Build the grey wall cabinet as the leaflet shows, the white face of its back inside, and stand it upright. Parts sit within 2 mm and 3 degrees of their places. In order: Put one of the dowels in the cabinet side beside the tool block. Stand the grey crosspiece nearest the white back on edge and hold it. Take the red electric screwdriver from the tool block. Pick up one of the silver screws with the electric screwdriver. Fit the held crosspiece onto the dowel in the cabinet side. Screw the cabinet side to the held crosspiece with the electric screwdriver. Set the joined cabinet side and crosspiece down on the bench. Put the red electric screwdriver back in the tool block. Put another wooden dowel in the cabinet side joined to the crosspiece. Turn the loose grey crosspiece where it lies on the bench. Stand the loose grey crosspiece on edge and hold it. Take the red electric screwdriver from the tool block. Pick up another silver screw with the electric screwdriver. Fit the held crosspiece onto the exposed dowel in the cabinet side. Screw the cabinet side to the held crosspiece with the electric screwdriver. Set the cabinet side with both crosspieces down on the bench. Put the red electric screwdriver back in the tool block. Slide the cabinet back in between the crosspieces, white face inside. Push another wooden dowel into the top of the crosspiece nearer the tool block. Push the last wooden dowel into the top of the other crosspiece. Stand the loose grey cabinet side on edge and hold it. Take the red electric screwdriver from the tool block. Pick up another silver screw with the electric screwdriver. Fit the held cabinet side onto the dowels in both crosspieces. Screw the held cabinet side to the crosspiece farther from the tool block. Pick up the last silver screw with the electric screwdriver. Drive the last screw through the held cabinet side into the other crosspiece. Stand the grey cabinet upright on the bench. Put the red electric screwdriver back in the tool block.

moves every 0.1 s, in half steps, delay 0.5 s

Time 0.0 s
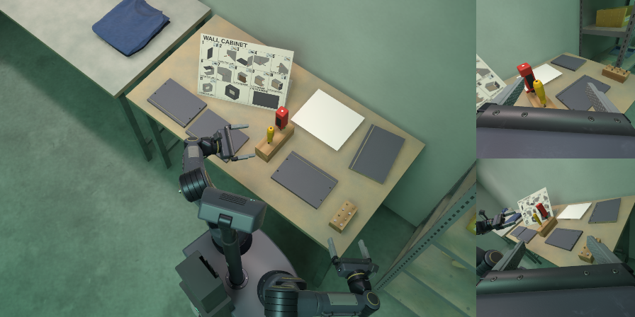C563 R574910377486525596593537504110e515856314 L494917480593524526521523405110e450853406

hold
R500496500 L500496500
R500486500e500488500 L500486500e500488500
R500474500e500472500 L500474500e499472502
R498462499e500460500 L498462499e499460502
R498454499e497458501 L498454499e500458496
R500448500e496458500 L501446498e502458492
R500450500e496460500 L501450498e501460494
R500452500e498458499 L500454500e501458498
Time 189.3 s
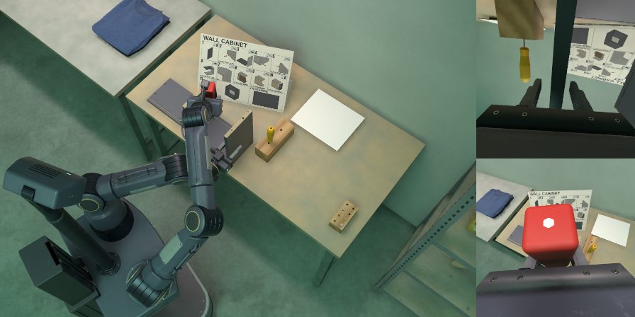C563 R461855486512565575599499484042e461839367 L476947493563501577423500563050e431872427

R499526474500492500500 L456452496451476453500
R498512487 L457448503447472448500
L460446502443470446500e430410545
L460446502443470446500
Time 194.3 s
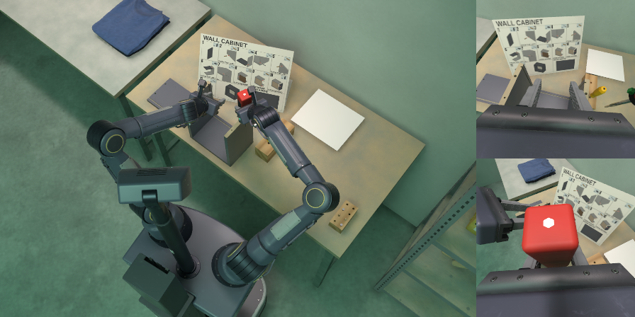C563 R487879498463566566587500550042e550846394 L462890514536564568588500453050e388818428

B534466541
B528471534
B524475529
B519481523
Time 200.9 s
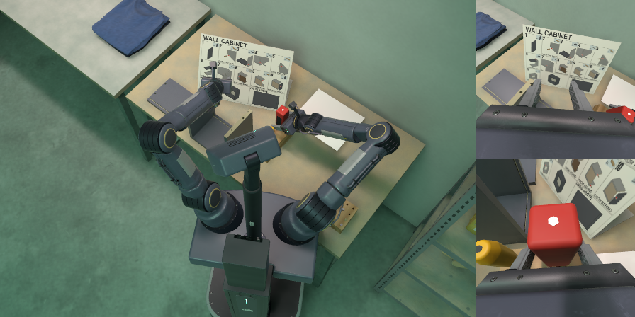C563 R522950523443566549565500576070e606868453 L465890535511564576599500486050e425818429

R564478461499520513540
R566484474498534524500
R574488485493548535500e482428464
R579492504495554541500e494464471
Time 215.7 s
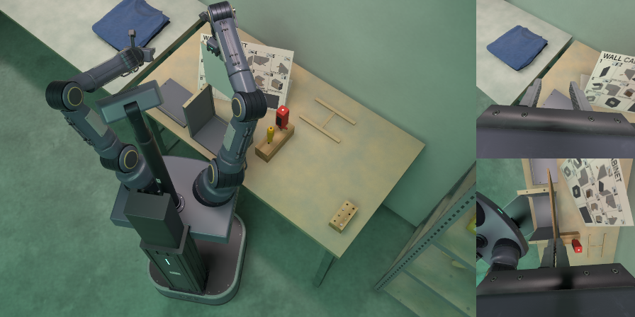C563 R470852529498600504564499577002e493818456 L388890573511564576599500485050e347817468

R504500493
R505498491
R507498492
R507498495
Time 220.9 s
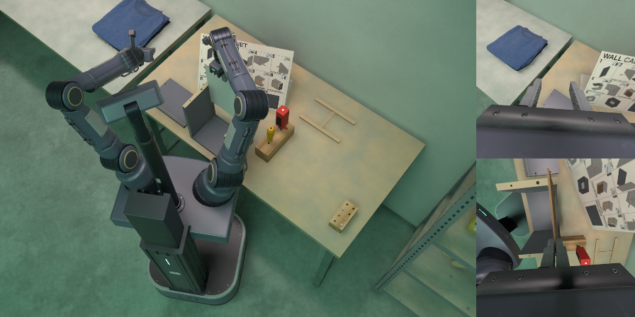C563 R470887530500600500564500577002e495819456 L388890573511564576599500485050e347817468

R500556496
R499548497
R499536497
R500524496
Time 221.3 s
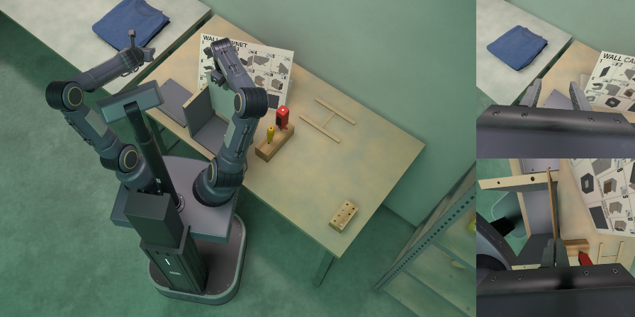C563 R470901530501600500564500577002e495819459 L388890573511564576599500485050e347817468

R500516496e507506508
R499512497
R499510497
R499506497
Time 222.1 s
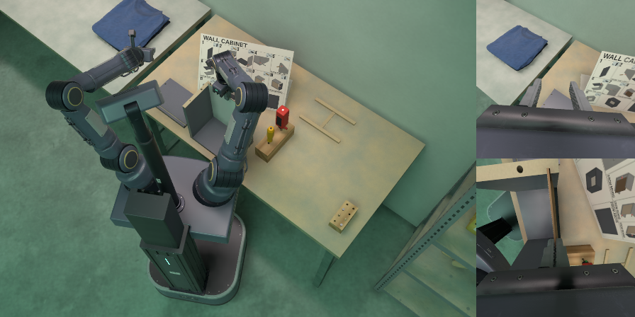C563 R470917530501600500564500577002e495822466 L388890573511564576599500485050e347818467

R500498496500500500528
hold
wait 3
R500498500
hold
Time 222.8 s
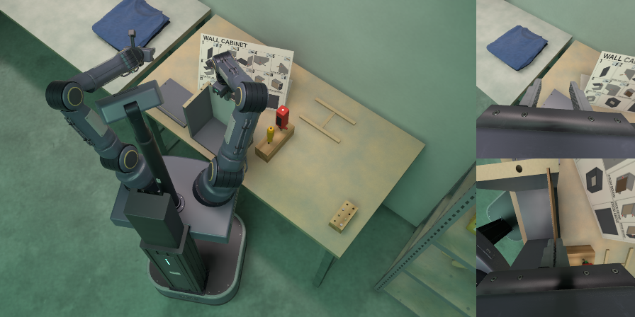C563 R470917530501600500564500577002e495822466 L388890573511564576599500485050e347818467

hold
hold
R499490497
R499478497
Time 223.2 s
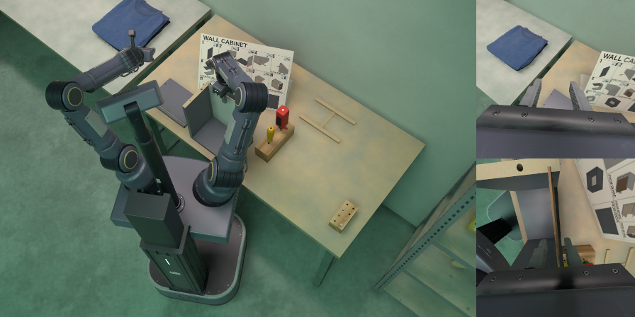C563 R470917530501600500564500577030e495822466 L388890573511564576599500485050e347818467

R502462497
R506450494500496500500
R519450479497484498500
R537462459493468496490
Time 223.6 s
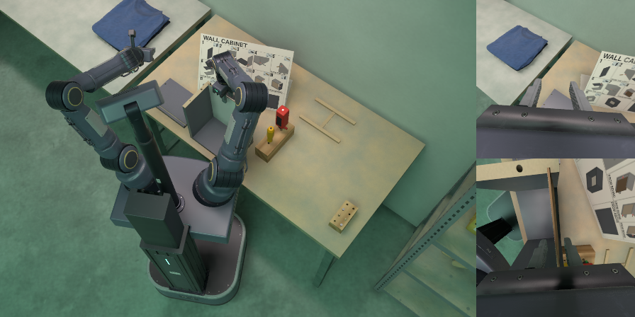C563 R470917530501600500564500577030e495822466 L388890573511564576599500485050e347818467

R561478438490452494500
R580492422489440491500
R586500416486434492500
R584504415482432492500
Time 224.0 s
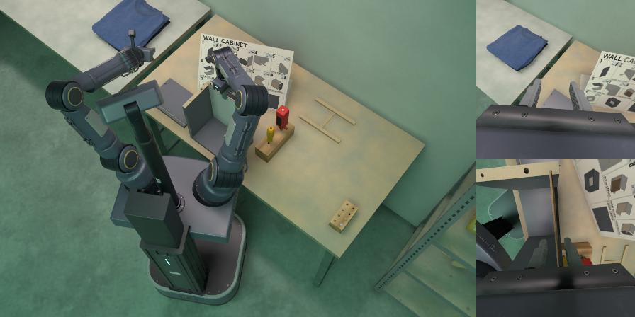C563 R471909529501600499562500579030e495821463 L388890573511564576599500485050e347818467

R587510414479432492500
R586514416480434495500
R587518414477432496500
R584520415476434498500
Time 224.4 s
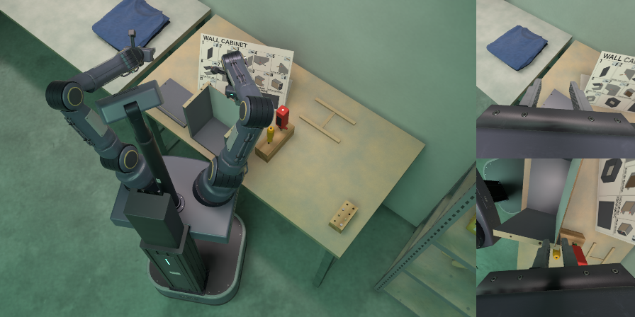C563 R485905515508599494528504596020e499819450 L388890573511564576599500485050e347818467

R585522417473436498500
R584522419473436498500
R585526417473436498500
R582528418472438500500
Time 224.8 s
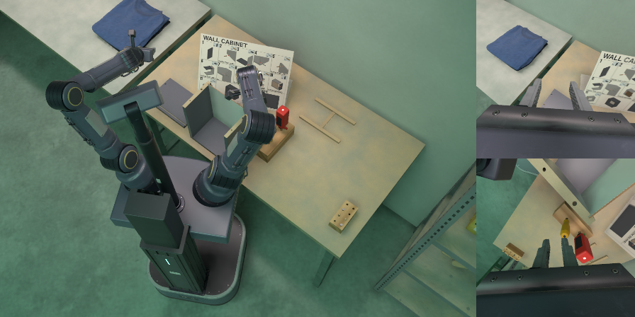C563 R504908497518597486479518596020e500818436 L388890573511564576599500485050e347818468

R582532418471438502500
R580534422471442502500
R579538423468444503500
R579542423466444503500
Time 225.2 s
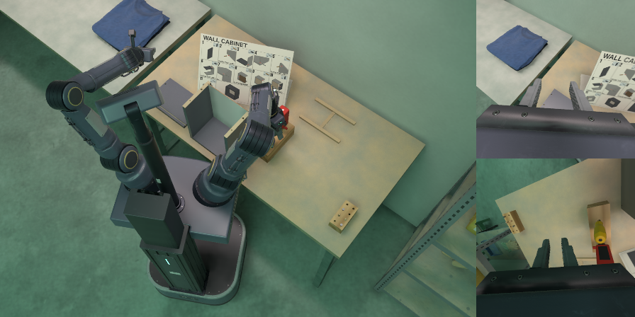C563 R522913479528593478438535570020e498818427 L388890573511564576599500485050e347818468

R579546423465444505500
R579546423465446505500
R578548425465448505500
R578552425464450507500
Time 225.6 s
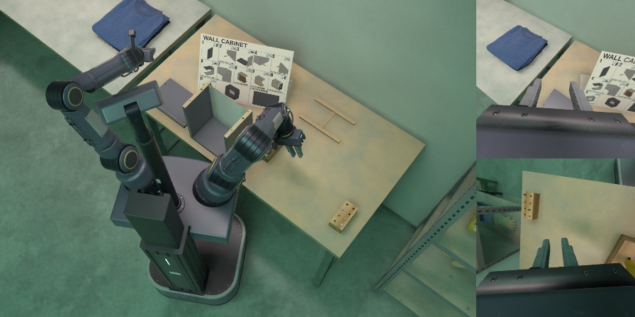C563 R540920462538588473415545527020e496818422 L388890573511564576599500485050e347818468

R574554428463452508500
R573556429461454507500
R576558429460454509500
R575560430460454509500
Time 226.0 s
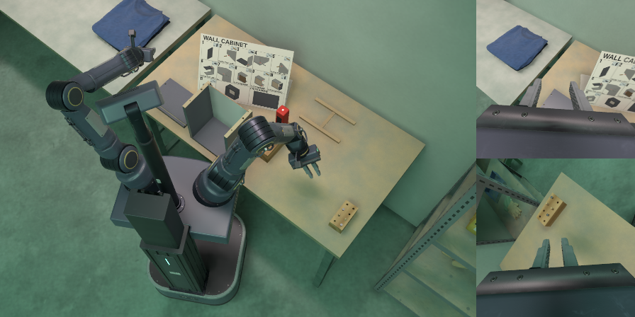C563 R557930445547582467412542479020e499818430 L388890573511564576599500485050e347818468

R568560435464458507500
R556560447471466506500
R535556467482478503500
R516550484492488502500
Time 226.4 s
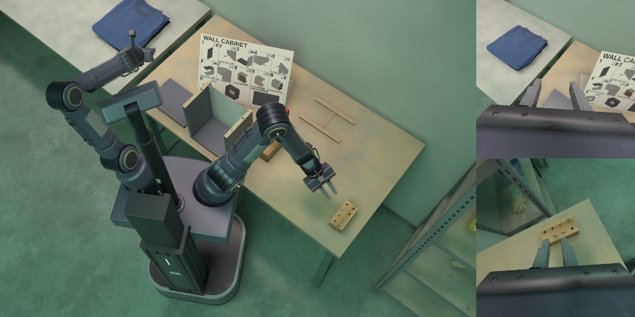C563 R574942430554575462424524440020e512824445 L388890573511564576599500485050e347818468

R505536496
R501522498
R498510499
hold
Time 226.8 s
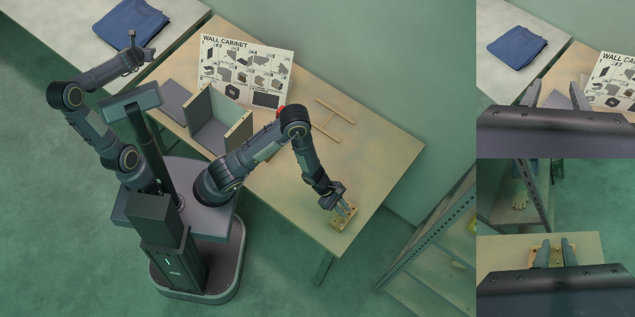C563 R587955417561569460443502418020e529839453 L388890573511564576599500485050e347818468

R498500499
hold
R498498499
hold
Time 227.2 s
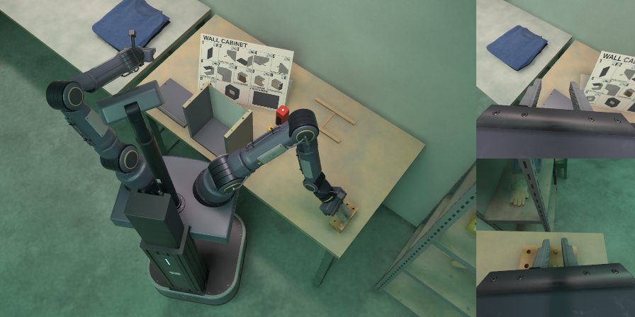C563 R588962416561568460446500416020e536847454 L388890573511564576599500485050e347818468

hold
R497498501
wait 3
R498502499
R498508499498498499500
R498518499
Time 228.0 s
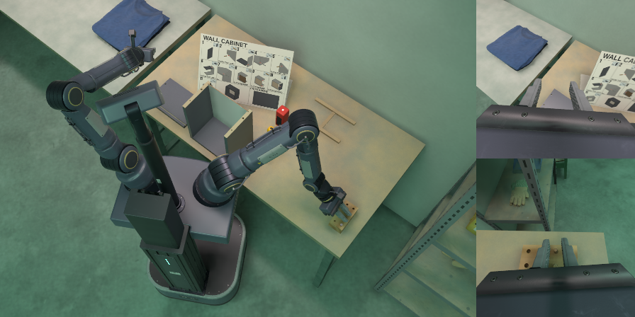C563 R588962416561568460446500416020e537847454 L388890573511564576599500485050e347818468

R498526499
R500522500
R500512500
R498504499
hold
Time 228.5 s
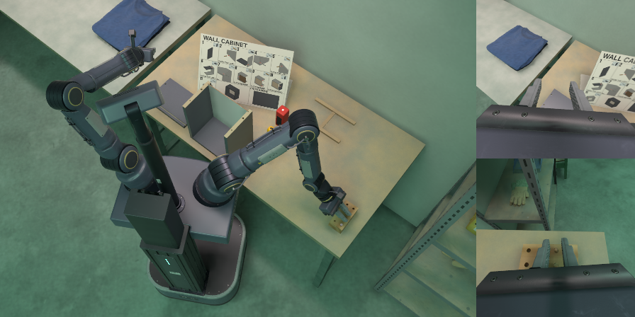C563 R588963416562568460446500416020e537848454 L388890573511564576599500485050e347818468

hold
R499498497500500500480
hold
hold
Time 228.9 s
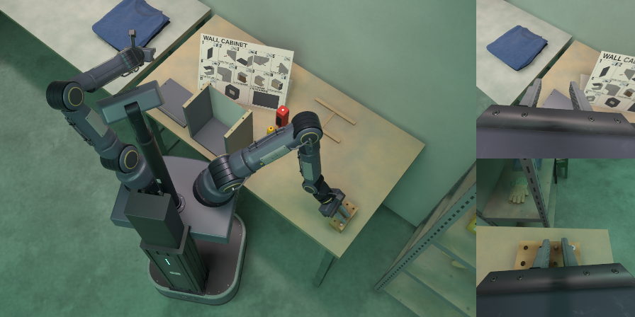C563 R588968416562568460446500416020e540852455 L388890573511564576599500485050e347818468

hold
hold
hold
hold
hold
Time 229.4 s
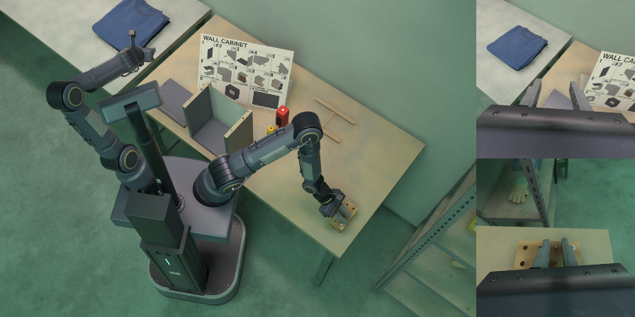C563 R588968416562568460446500416015e540853455 L388890573511564576599500485050e347818468

R498494499
R498488499
R498478499
R496468502
R485460519500496500500
R470456536500492500500
R454454559500488500500
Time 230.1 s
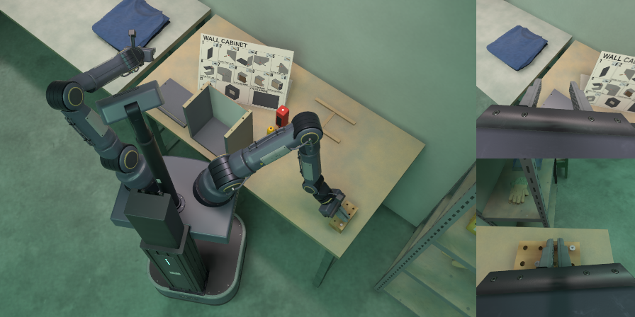C563 R589968416562568460446500416006e540852455 L388890573511564576599500485050e347818468

R443456578500484500500
R434456589500482500500
R432456590500480500500
R431454592500480500500
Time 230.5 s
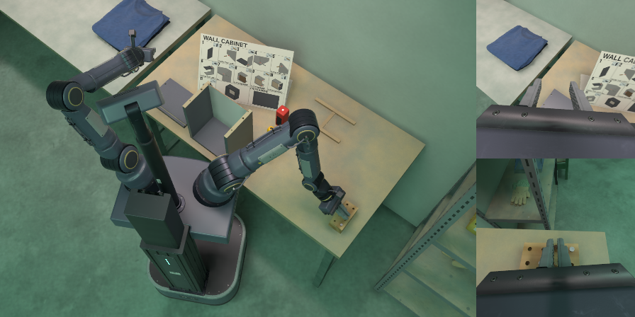C563 R587962418562568461447499415006e536846455 L388890573511564576599500485050e347818468

R434456589500482500500
R434456589500482500500
R432456590500480500500
R430456584501480498500
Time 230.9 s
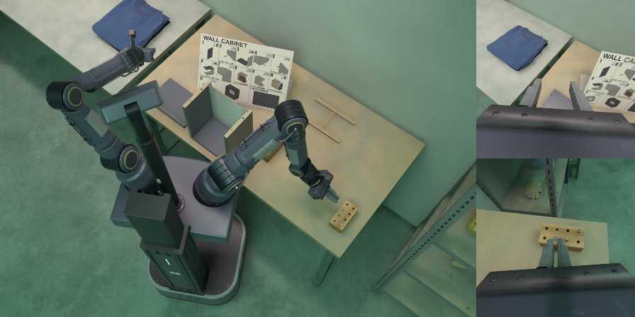C563 R576952434566568468457499410006e525835456 L388890573511564576599500486050e347818468

R428454585503480499500
R424452579502480501500
R422450575500480500500
R419450568500478500500
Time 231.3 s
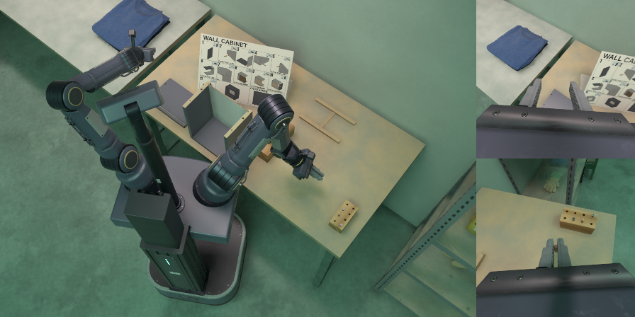C563 R561942454570568478471499404006e512826455 L388890573511564576599500486050e347818468

R414450565500478500500
R410448559500478500500
R408446555500476500500
R406444550500476500500
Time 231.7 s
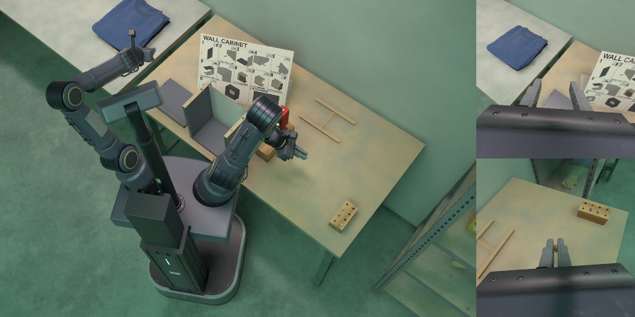C563 R545932473573568489486500401006e504820449 L388890573511564576599500486050e347818468

R403444548502478501500
R404446546502478501500
R404446546500476500500
R408452544500478500500
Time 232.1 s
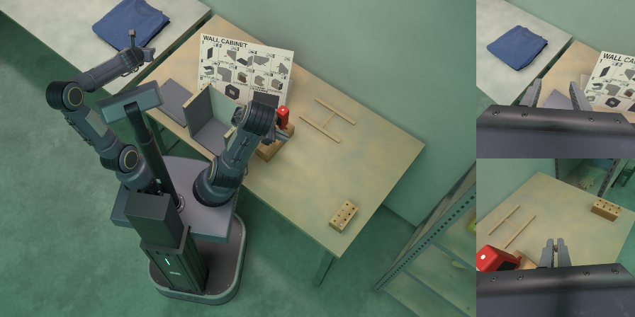C563 R526921487574567501502500400006e500818444 L388890573511564576599500485050e347818468

R416462537500480500500
R444490525500486500500
R472518512
R491526504502498501500
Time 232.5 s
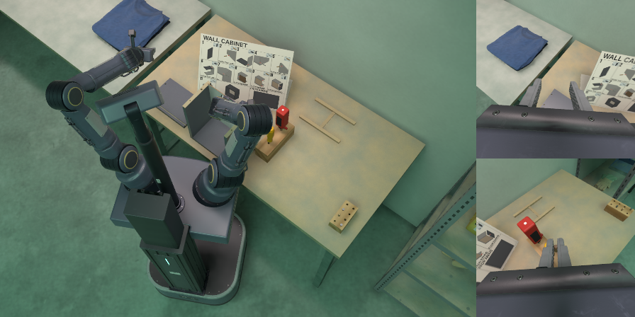C563 R505910497572567515520500402006e497817443 L388890573511564576599500486050e347818468

R500522500
hold
hold
R499500497
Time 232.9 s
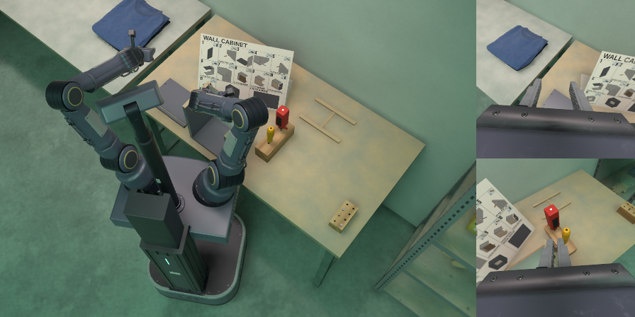C563 R488902505570567524534499406006e493817448 L388890573511564576599500485050e347818468

hold
hold
R501502498
R501504498
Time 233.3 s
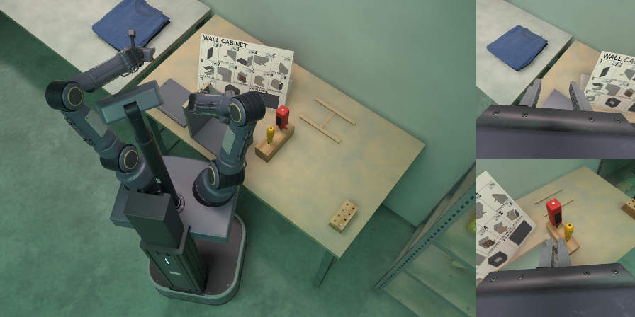C563 R487907506569567525534500406006e492817452 L388890573511564576599500485050e347818468

R501508498500498500500
R499512497
R499512497
R500512500
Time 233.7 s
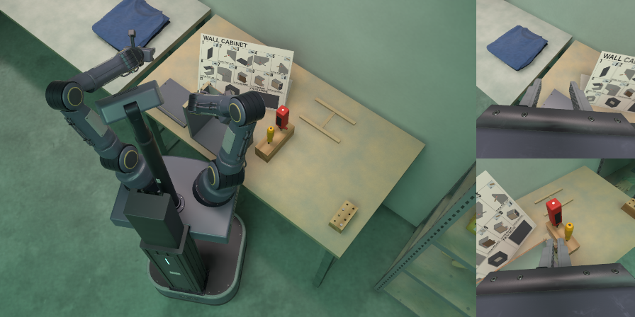C563 R487907506569568525534500406006e492817453 L388890573511564576599500485050e347818468

R500510500
R499508497
R499508497
R501508498
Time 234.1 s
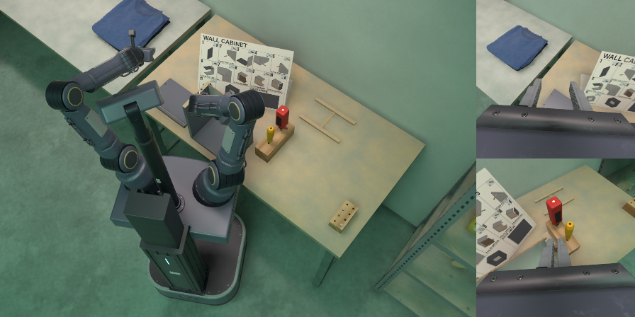C563 R487909506569567526535500406006e491817454 L388890573511564576599500485050e347818468

hold
hold
R499508497
R499510497
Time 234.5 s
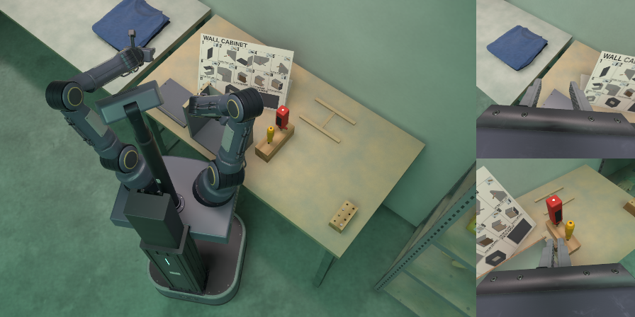C563 R487911506569567526535500406006e490817456 L388890573511564576599500485050e347818468

R501512498
R501516498
R501520498
R501522498
R501520498
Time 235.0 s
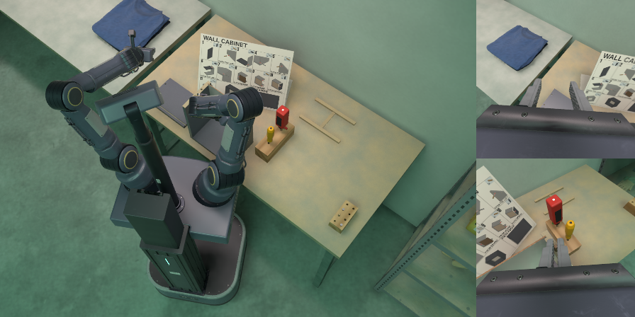C563 R487911506570567526535500406006e490817457 L388890573511564576599500485050e347818468

R501520498
hold
hold
hold
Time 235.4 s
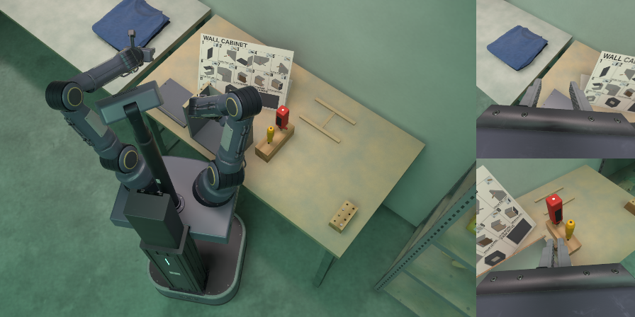C563 R487913506570566526535500406006e489818458 L388890573511564576599500485050e347818468

R501512498
R501506498499500502500
R499502497
R499498497500500500514
R499496497
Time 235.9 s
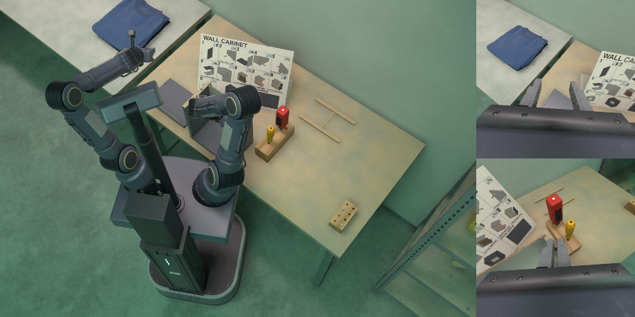C563 R487913506570566527535500406006e489818459 L388890573511564576599500485050e347818468

hold
hold
hold
hold
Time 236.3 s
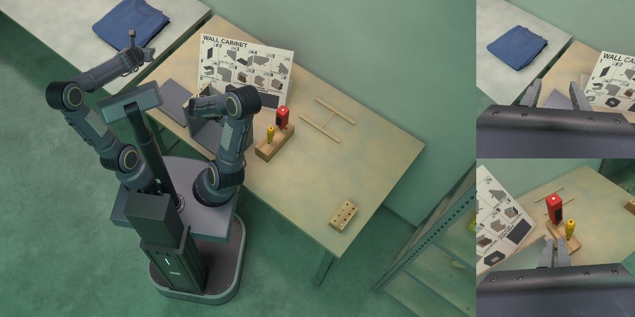C563 R487913506570566526535500406006e489818459 L388890573511564576599500485050e347818468

hold
hold
R502502497
hold
R501500498
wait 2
R501492498
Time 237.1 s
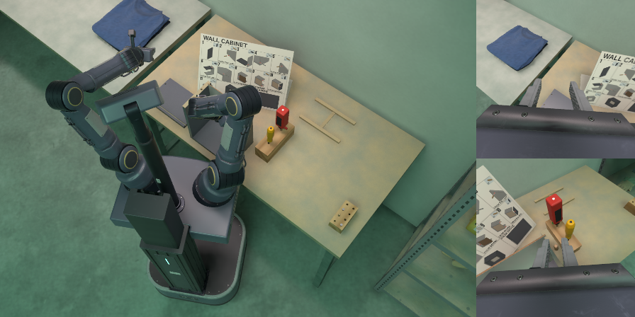C563 R486913506570566526535500406020e489818459 L388890573511564576599500485050e347818468

R501484498
R499476497500500504500
R499476497497500510480
R500486496493500519500
R499498497490500529500
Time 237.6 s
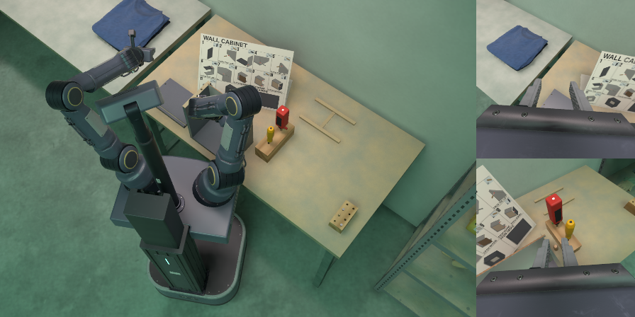C563 R487913506570566526535500406020e489818459 L388890573511564576599500485050e347818468

R499504497488500532500
R499504497486500536500
R498504496486500536500
R498502496487500534500
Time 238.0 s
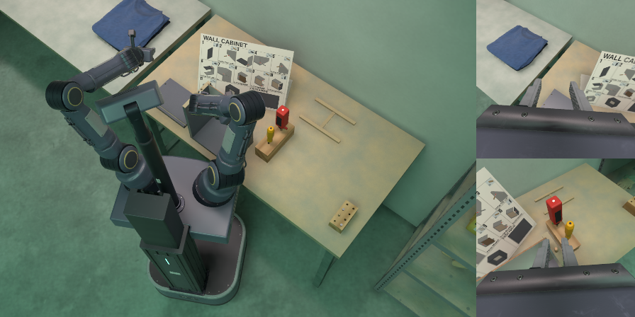C563 R487908506567570525535500406020e492817453 L388890573511564576599500485050e347818468

R498502496488500532500
R498502496487500534500
R495500497487500534500
R495500497489500535500
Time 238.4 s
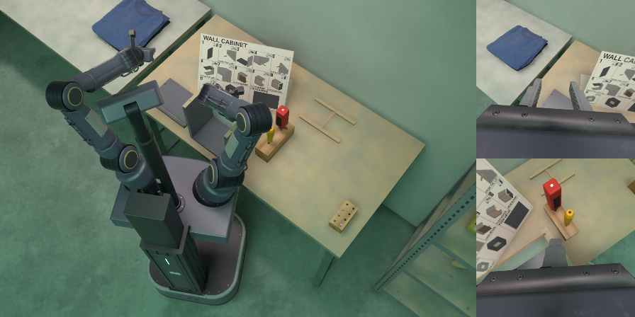C563 R487909506547586518535500406000e497817443 L388890573511564576599500485050e347818468

R498502496489500531500
R498502496491500527500
R498508496494500518500
R499514497497500510500
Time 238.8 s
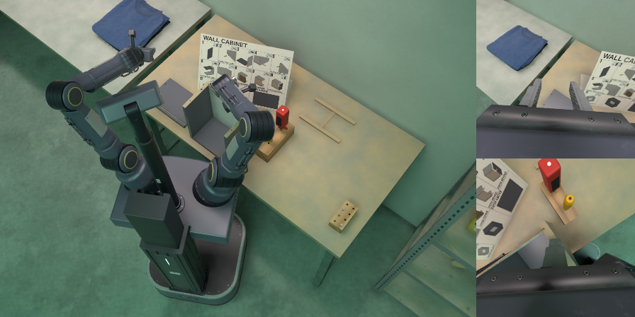C563 R486910506524597508535499406000e499817437 L388890573511564576599500485050e347818468

R499518497
R499518497
R499522497
R500530496498500499500
